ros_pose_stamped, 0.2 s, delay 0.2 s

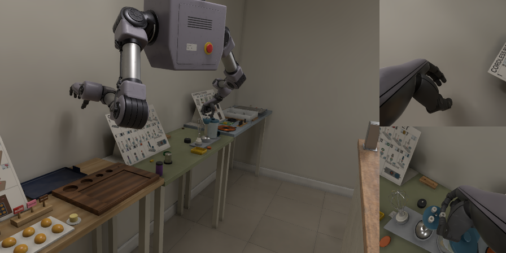R 432 -600 966, -10 15 -98, 94 33 -5, 2, tips 15 33 108, 22 56 109, 5 44 67, -12 42 59, -28 39 54. L 370 280 1144, 67 -2 -74, -72 22 -66, 40, tips 15 -19 124, 23 -74 125, 5 -75 125, -13 -75 122, -34 -75 109. Base. Camera -909 760 1393, 72 -65 -26, -66 -75 6
right_pose: {position: {x: 0.4320, y: -0.6005, z: 0.9663}, orientation: {x: -0.577, y: -0.812, z: -0.029, w: 0.085}}
right_gripper: {position: 0.0020}
right_thumb: {thumb_x: 0.0153, thumb_y: 0.0332, thumb_z: 0.1082}
right_index: {index_x: 0.0217, index_y: 0.0560, index_z: 0.1093}
right_middle: {middle_x: 0.0050, middle_y: 0.0444, middle_z: 0.0673}
right_ring: {ring_x: -0.0116, ring_y: 0.0416, ring_z: 0.0594}
right_little: {little_x: -0.0275, little_y: 0.0394, little_z: 0.0536}
left_pose: {position: {x: 0.3701, y: 0.2805, z: 1.1444}, orientation: {x: -0.581, y: 0.731, z: -0.231, w: 0.274}}
left_gripper: {position: 0.0405}
left_thumb: {thumb_x: 0.0152, thumb_y: -0.0190, thumb_z: 0.1241}
left_index: {index_x: 0.0229, index_y: -0.0743, index_z: 0.1254}
left_middle: {middle_x: 0.0050, middle_y: -0.0746, middle_z: 0.1253}
left_ring: {ring_x: -0.0133, ring_y: -0.0747, ring_z: 0.1218}
left_little: {little_x: -0.0339, little_y: -0.0750, little_z: 0.1095}
base: {forward: 0.0000, left: 0.0000, turn_left: 0.000}

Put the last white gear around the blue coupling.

right_pose: {position: {x: 0.4318, y: -0.6005, z: 0.9617}, orientation: {x: -0.577, y: -0.812, z: -0.029, w: 0.085}}
right_gripper: {position: 0.0000}
right_thumb: {thumb_x: 0.0163, thumb_y: 0.0364, thumb_z: 0.1072}
right_index: {index_x: 0.0216, index_y: 0.0526, index_z: 0.1073}
right_middle: {middle_x: 0.0050, middle_y: 0.0442, middle_z: 0.0669}
right_ring: {ring_x: -0.0117, ring_y: 0.0415, ring_z: 0.0591}
right_little: {little_x: -0.0278, little_y: 0.0393, little_z: 0.0529}
left_gripper: {position: 0.0403}
left_thumb: {thumb_x: 0.0152, thumb_y: -0.0189, thumb_z: 0.1241}
left_index: {index_x: 0.0227, index_y: -0.0738, index_z: 0.1253}
left_middle: {middle_x: 0.0050, middle_y: -0.0740, middle_z: 0.1253}
left_ring: {ring_x: -0.0136, ring_y: -0.0751, ring_z: 0.1217}
left_little: {little_x: -0.0340, little_y: -0.0752, little_z: 0.1095}
base: {forward: 0.0000, left: 0.0001, turn_left: 0.000}
